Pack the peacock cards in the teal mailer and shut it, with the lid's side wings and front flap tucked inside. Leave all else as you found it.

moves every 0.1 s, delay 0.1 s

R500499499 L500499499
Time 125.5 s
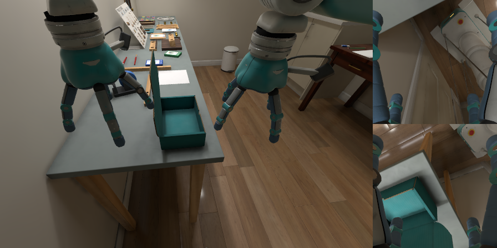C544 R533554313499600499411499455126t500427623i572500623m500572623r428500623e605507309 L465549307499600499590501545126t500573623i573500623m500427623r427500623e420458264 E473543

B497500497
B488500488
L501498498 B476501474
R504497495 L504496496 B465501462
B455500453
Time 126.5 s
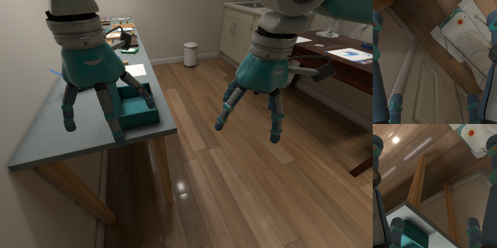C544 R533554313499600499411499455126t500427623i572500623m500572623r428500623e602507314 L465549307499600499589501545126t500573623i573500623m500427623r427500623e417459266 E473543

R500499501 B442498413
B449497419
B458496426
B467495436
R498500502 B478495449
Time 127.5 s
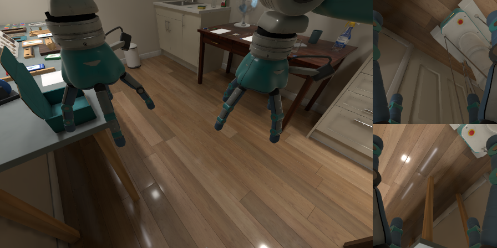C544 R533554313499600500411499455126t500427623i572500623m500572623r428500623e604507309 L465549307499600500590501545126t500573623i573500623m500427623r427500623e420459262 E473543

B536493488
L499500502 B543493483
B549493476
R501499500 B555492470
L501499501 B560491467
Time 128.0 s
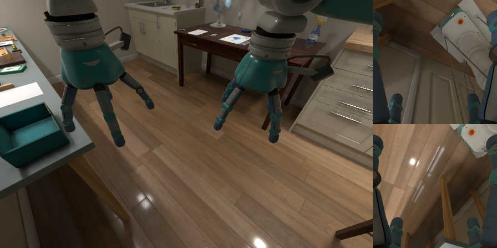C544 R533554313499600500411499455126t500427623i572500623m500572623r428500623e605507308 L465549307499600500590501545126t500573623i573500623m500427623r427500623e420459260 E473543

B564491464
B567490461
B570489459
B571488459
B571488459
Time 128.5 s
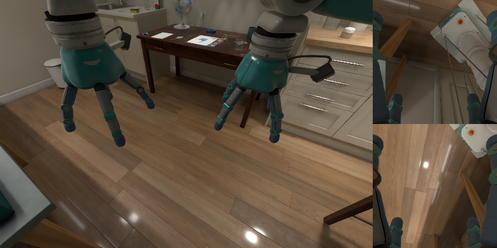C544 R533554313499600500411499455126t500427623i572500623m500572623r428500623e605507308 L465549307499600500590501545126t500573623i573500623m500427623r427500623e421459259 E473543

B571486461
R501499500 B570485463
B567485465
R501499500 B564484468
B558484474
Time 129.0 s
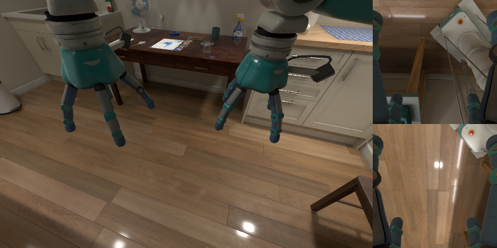C544 R533554313499600499411499455126t500427623i572500623m500572623r428500623e605507307 L465549307499600499590501545126t500573623i573500623m500427623r427500623e421458260 E473543

B552483479
B546482484
R500498498 L500498498 B539481491
R501498498 L501498498 B531480497
B522480504
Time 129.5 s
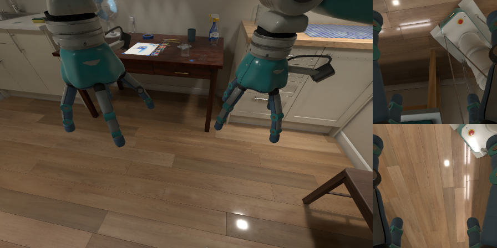C544 R533554313499600499411499455126t500427623i572500623m500572623r428500623e605507307 L465549306499600499590501545126t500573623i573500623m500427623r427500623e421458262 E473543

B514479511
R501498498
L500498498 B504478524
B508479518
R500500500 B514480525
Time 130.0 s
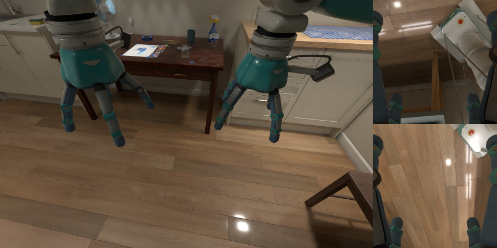C544 R533554313499600500411499455126t500427623i572500623m500572623r428500623e605507309 L465549307499600500590501545126t500573623i573500623m500427623r427500623e420458264 E473543

B520480541
L499500500 B526482555
R498498499 B532484565
B537486571
L499499501 B542488578
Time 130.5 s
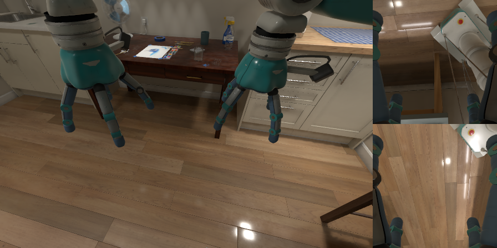C544 R533554313499600500411499455126t500427623i572500623m500572623r428500623e607507306 L465549307499600500590501545126t500573623i573500623m500427623r427500623e421459264 E473543

B547491584
R499499500 B553494589
B557497593
L498500501 B560500597
B565504599
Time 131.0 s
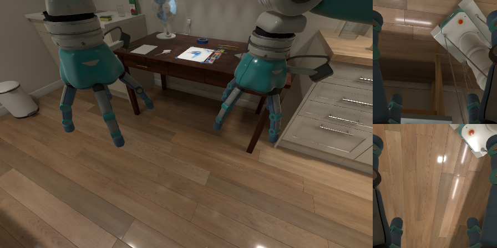C544 R532554313499600499411499455126t500427623i572500623m500572623r428500623e609507303 L465549306499600499590501545126t500573623i573500623m500427623r427500623e422458264 E473543

B569507595
R497499501 B571510591
B572512586
B574514574
B575515561
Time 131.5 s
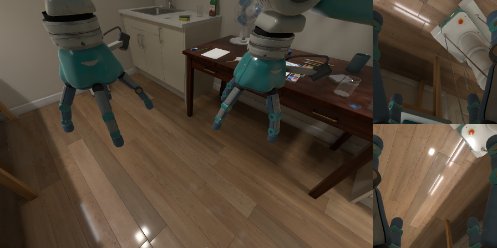C544 R532554313499600499411499455126t500427623i572500623m500572623r428500623e609507302 L464549306499600499590501545126t500573623i573500623m500427623r427500623e422458264 E473543

R500499499 B575516556
B573518557
B570519556
B568521553
B566523550
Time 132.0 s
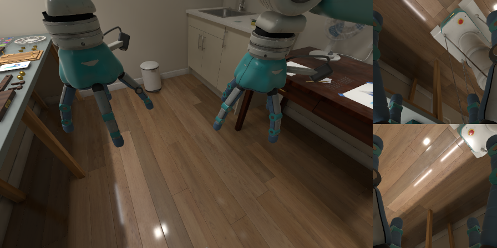C544 R532554313499600499411499455126t500427623i572500623m500572623r428500623e609507302 L465549306499600499590501545126t500573623i573500623m500427623r427500623e422458263 E473543

B563525548
B559526545
B556528539
B553529534
B551530530
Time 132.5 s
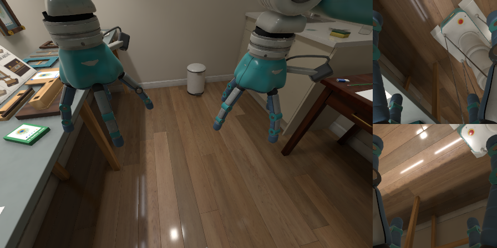C544 R532554313499600499411499455126t500427623i572500623m500572623r428500623e608507304 L465549306499600499590501545126t500573623i573500623m500427623r427500623e422458263 E473543

B547531525
B543532520
B539533514
B534534508
B528535502
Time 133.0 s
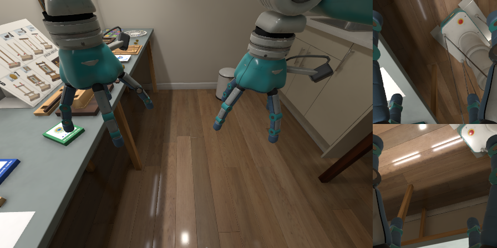C544 R532554313499600499411499455126t500427623i572500623m500572623r428500623e606507306 L465549306499600499590501545126t500573623i573500623m500427623r427500623e421458263 E473543

B522536496
R502498497 L502498498 B515536489
hold
hold
hold
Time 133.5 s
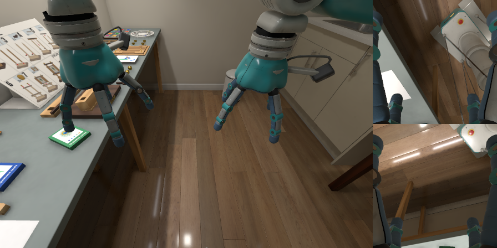C544 R533554312500600499411499455126t500427623i572500623m500572623r428500623e604507310 L465549306500600499590501544126t500573623i573500623m500427623r427500623e419458263 E473543

hold
hold
hold
hold
hold
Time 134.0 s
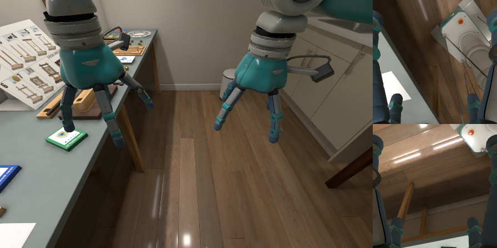C544 R533554313499600499411499455126t500427623i572500623m500572623r428500623e605507308 L465549306499600499590501545126t500573623i573500623m500427623r427500623e420458264 E473543

L500498498
hold
B500500500 E502498
E518481
E546453
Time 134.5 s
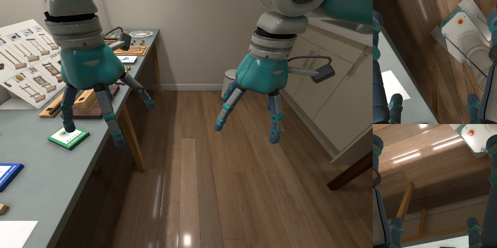C543 R533555312499600499410499456126t500427623i572500623m500572623r428500623e606507307 L465549306499600499590501544126t500573623i573500623m500427623r427500623e420458265 E474543

R502499498 L503499500500501500500 E574424
R503499500500501500500 L503500502 E589409
E584415
R500498498 L500498497 E558441
R498499499 L498498498
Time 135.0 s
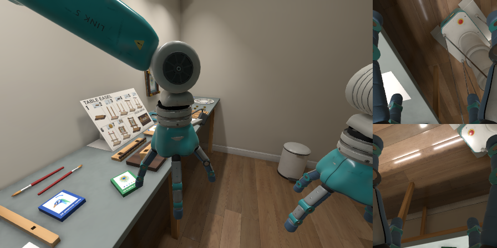C521 R563563291499600500400499494126t500427623i572500623m500572623r428500623e628516260 L498558312499600500600501506126t500573623i573500623m500427623r427500623e440468290 E496520

R498499501500499500500
L499499500500499500500
R500499500
hold
hold
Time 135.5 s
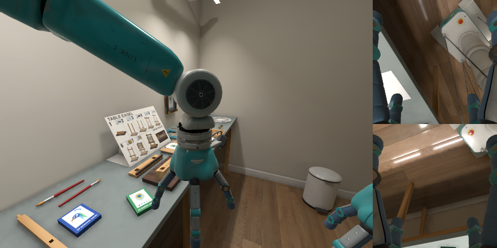C517 R567565288499600500400499500126t500427623i572500623m500572623r428500623e630518252 L503560312499600500600501500126t500573623i573500623m500427623r427500623e444469294 E500516

L487494505500505500500
L474489511500511500500
R499498499 L465485514500515500500
L460483516500516500500
L458482517500517500500
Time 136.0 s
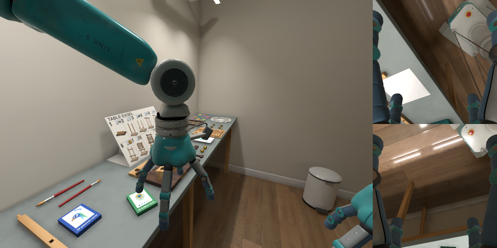C517 R567565287499600500400499500126t500427623i572500623m500572623r428500623e630518252 L491555317499600500598501483126t500573623i573500623m500427623r427500623e435466295 E500516

L458482517500518500500
L458481518500518500500
L458482517500517500500
L459482517500517500500
L458482517500518500500e473492491
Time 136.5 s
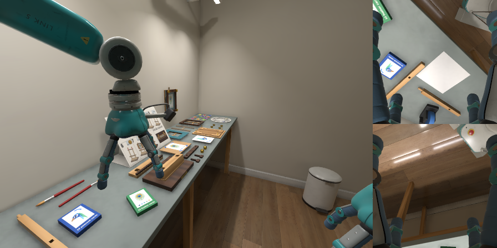C516 R567565288499600500400499500126t500427623i572500623m500572623r428500623e630518252 L468546327500600500588500452126t500573623i573500623m500427623r427500623e415462293 E500516

L458482518501518500500e474493490
L459482517501517500500
L459482517500517500500
L457482518500518501500
L458482517500518501500
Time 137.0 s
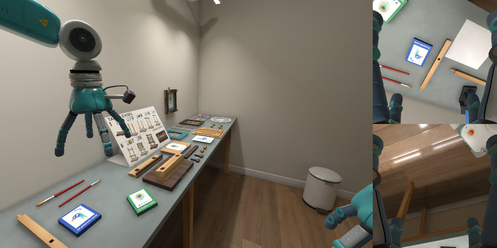C516 R567565288499600500400499500126t500427623i572500623m500572623r428500623e630518252 L445537337500600500567500426126t500573623i573500623m500427623r427500623e400460287 E500516

L458482517500518500500
L458482517500518500500
L459482517501517500500
L464484515501515500500
L471487512500513501500
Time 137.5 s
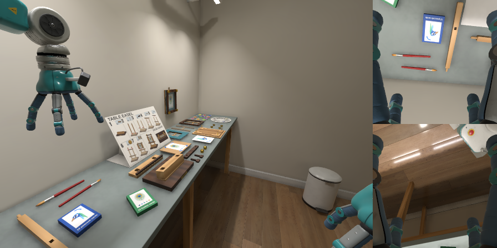C516 R567565288499600500400499500126t500427623i572500623m500572623r428500623e630518252 L420527348500600500537500407126t500573623i573500623m500427623r427500623e391460283 E500516

L484493506500507501500
hold
L500498499
hold
hold
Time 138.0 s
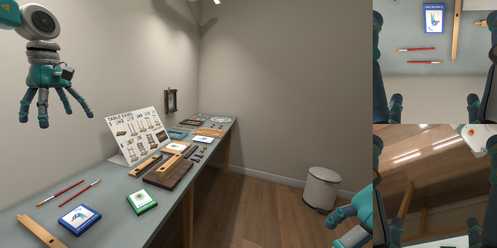C516 R567565288499600500400499500126t500427623i572500623m500572623r428500623e630518252 L416525350500600500531500405126t500573623i573500623m500427623r427500623e391461283 E500516

L500499499
L500498499
L500498498
hold
hold
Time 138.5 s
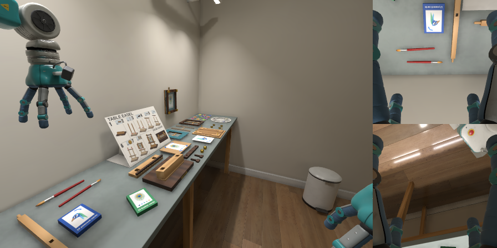C516 R567565288499600500400499500126t500427623i572500623m500572623r428500623e630518252 L416525349500600500531500405126t500573623i573500623m500427623r427500623e391460282 E500516

hold
R500500499 L500499499
R500503499e500503501 L500502499e500504500
R500507499e501506502 L500507499e499512500
R500511499e501509502 L500511499e498518500
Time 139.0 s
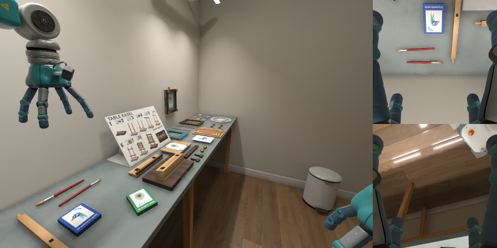C516 R567565288499600500400499500126t500427623i572500623m500572623r428500623e630517252 L416525349500600500531500405126t500573623i573500623m500427623r427500623e391460282 E500516

R500515499e501513501 L499515499e498522500
R500519499e501517501 L500519499e498525500
R500522500e500520501 L500522499e498527500
R500523500e500520500 L500523499e498527501
R500521499e500519500 L500521499e499525501
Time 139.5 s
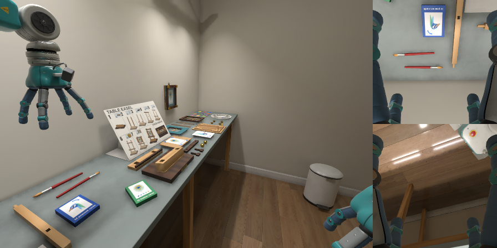C516 R567566288499600500400499500126t500427623i572500623m500572623r428500623e630515252 L416526349500600500531500405126t500573623i573500623m500427623r427500623e390462282 E500516

R500519499e501518501 L500519499e499523500
R500519499e501519501 L500519499e499524500
R500520499e500520501 L500520499e499525500
R500520499e500520501 L500520499e499523501
R500520499e500520501 L500520499e499523501
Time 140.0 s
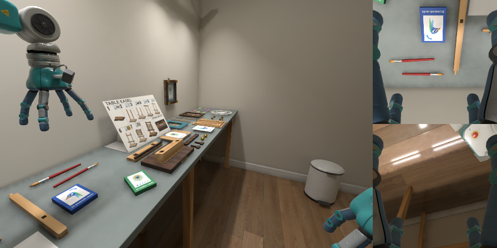C517 R567567287499600500400499500126t500427623i572500623m500572623r428500623e631515253 L416527349500600500531500405126t500573623i573500623m500427623r427500623e389464283 E500516

R500519499e500520501 L500519499e499523500
R500519499e500520501 L500519499e499523500
R500518499e501520501 L500518499e499523501
R500519499e501520501 L500519499e499524501
R500521500e500520501 L500520499e499524501
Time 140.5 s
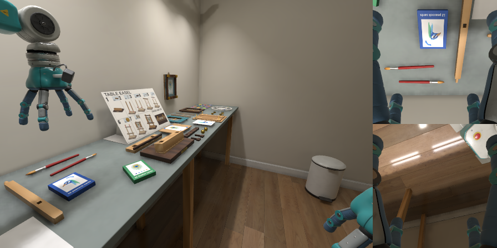C516 R567566287499600500400499500126t500427623i572500623m500572623r428500623e631514253 L416526349500600500531500405126t500573623i573500623m500427623r427500623e388465283 E500516

R500520500e500519501 L500519499e499523501
R500517499e501518501 L500517499e499521501
R500518499e501519501 L500519499e499522501
R500519499e500520501 L500520500e499523501
R500519500e500520501 L500519500e499523501
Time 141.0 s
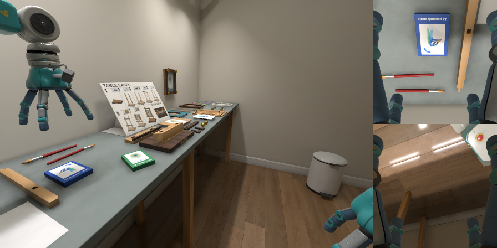C516 R567567287499600500400499500126t500427623i572500623m500572623r428500623e631513254 L416527349500600500531500405126t500573623i573500623m500427623r427500623e387466283 E500516

R500518500e501519501 L500518499e498522501
R500518499e501519502 L500518498e498522501
R500519499e501520502 L500519499e498523501
R500521499e501521502 L500520500e498525501
R500520499e501520502 L500520499e498525501
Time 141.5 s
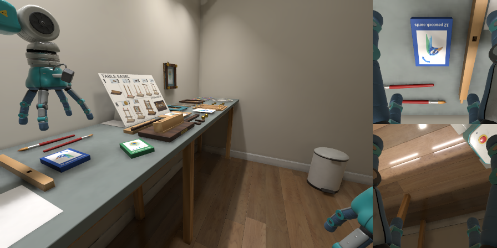C516 R567566287499600500400499500126t500427623i572500623m500572623r428500623e632512254 L416526349500600500531500405126t500573623i573500623m500427623r427500623e386467283 E500516

R500519499e501520502 L499519499e498524501
R500517499e501519502 L500516499e498523501
R500513500e501517503 L501512499e498521501
R501509500e501512503 L500508499e498516501
R500505499e501505502 L499504499e499510500
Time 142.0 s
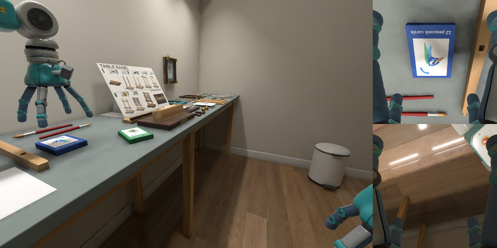C517 R567564287499600500400499500126t500427623i572500623m500572623r428500623e632511256 L416524349500600500531500405126t500573623i573500623m500427623r427500623e385468283 E500516

R500501499
hold
hold
hold
hold
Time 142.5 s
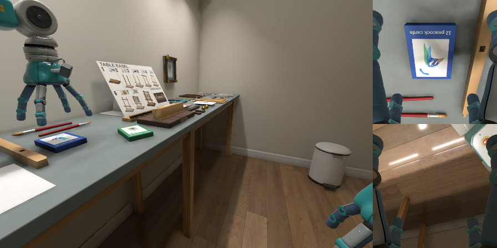C517 R567564287499600500400499500126t500427623i572500623m500572623r428500623e633511256 L416524349500600500531500405126t500573623i573500623m500427623r427500623e385470283 E500516

L496507503
L492516507
L488523509
L487525510500500499500
L491523507
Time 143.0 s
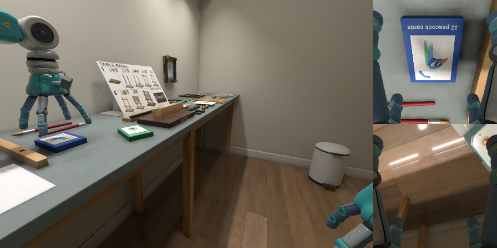C517 R567564287499600500400499500126t500427623i572500623m500572623r428500623e633511256 L412532352500600500531500405126t500573623i573500623m500427623r427500623e386473285 E500516

L496520503
L499518500
L500516499t500496500i496500500m500504500r504500500
L500511499t500488500i488500500m500512500r512500500
L500507499t500488500i488500500m500512500r512500500
